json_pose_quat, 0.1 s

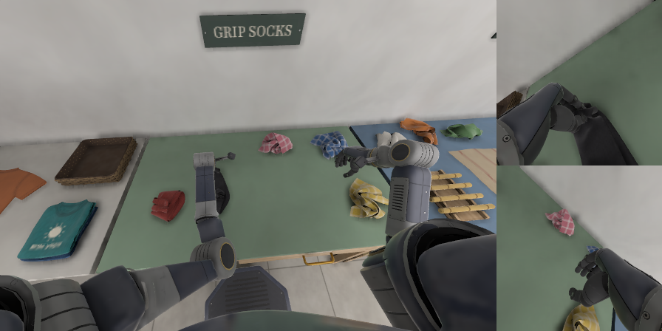R 439 -413 983, 0 0 -100, 100 9 0, 33, tips 15 23 124, 21 71 125, 4 71 125, -12 71 122, -28 74 109. L 603 106 844, 2 0 -100, -98 -21 -2, 0, tips 16 -39 125, 23 -54 127, 4 -51 126, -13 -47 122, -28 -49 109. Base. Camera 108 -11 1492, 61 -7 -79, -12 -99 0
{"right": {"position": [0.439, -0.413, 0.983], "rotation": [0.000, 0.675, 0.738, 0.002], "gripper": 0.033, "thumb": [0.015, 0.023, 0.124], "index": [0.021, 0.071, 0.125], "middle": [0.004, 0.071, 0.125], "ring": [-0.012, 0.071, 0.122], "little": [-0.028, 0.074, 0.109]}, "left": {"position": [0.603, 0.106, 0.844], "rotation": [0.009, -0.776, 0.630, -0.009], "gripper": 0.000, "thumb": [0.016, -0.039, 0.125], "index": [0.023, -0.054, 0.127], "middle": [0.004, -0.051, 0.126], "ring": [-0.013, -0.047, 0.122], "little": [-0.028, -0.049, 0.109]}, "base": [0.000, 0.000, 0.000]}

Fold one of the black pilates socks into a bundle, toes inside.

{"right": {"thumb": [0.015, 0.022, 0.124], "index": [0.020, 0.072, 0.125], "ring": [-0.013, 0.072, 0.122], "little": [-0.027, 0.073, 0.109]}, "left": {"position": [0.596, 0.105, 0.854], "rotation": [0.017, -0.768, 0.641, -0.016], "thumb": [0.019, -0.073, 0.107], "index": [0.019, -0.033, 0.117], "middle": [0.004, -0.041, 0.120], "little": [-0.028, -0.050, 0.109]}}
